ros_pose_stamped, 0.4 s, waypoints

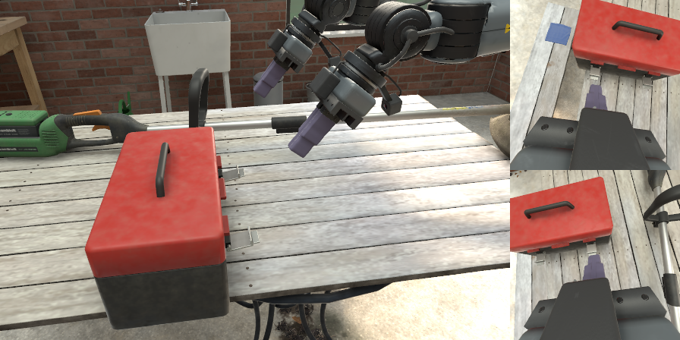R 606 -41 1022, 62 -1 -79, 0 -100 0, 0. L 584 210 1013, 62 0 -79, 0 -100 0, 0. Camera 717 714 1280, -10 -85 -51, -99 13 -2
right_pose: {position: {x: 0.6056, y: -0.0413, z: 1.0216}, orientation: {x: 0.945, y: -0.002, z: 0.328, w: 0.002}}
right_gripper: {position: 0.0000}
left_pose: {position: {x: 0.5841, y: 0.2101, z: 1.0127}, orientation: {x: -0.946, y: -0.001, z: -0.326, w: 0.001}}
left_gripper: {position: 0.0000}

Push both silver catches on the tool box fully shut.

right_pose: {position: {x: 0.6059, y: -0.0193, z: 1.0109}, orientation: {x: 0.924, y: 0.002, z: 0.383, w: 0.001}}
right_gripper: {position: 0.0001}
left_pose: {position: {x: 0.6051, y: 0.2056, z: 1.0104}, orientation: {x: -0.924, y: -0.001, z: -0.381, w: 0.000}}
left_gripper: {position: 0.0010}
